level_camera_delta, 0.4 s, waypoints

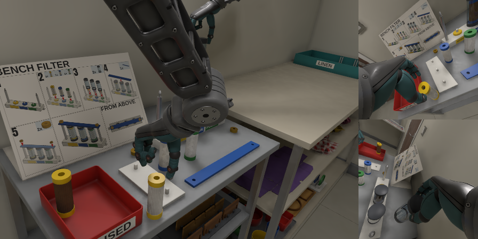R 90 172 1043, 0 100 1, -97 0 -25, 50, tips 15 11 125, 24 75 125, 6 76 125, -10 43 56. L -16 349 482, 1 100 0, 77 0 -64, 54, tips 15 -12 124, 24 -81 125, 7 -81 125, -10 -41 66. Base. Camera 487, 4 44 90, 100 -9 0

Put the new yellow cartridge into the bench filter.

R500500500500500500486t501522497i498490498m500489497r500499500 L500550496500500500488t500493500i500506500m500506500r500500500 B500500500
